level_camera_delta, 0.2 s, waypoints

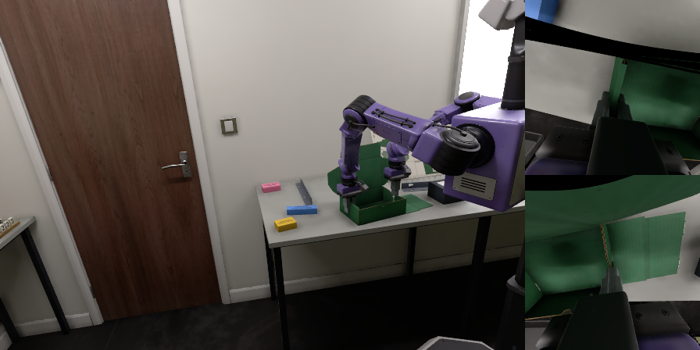R 540 621 1280, -1 100 0, 96 1 28, 0. L 321 652 1221, 2 100 1, 96 -2 28, 15. Base. Camera 695, -3 35 94, 100 10 0

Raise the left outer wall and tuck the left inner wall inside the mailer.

R502516502500500499500 L498500503499500502494 B500500500
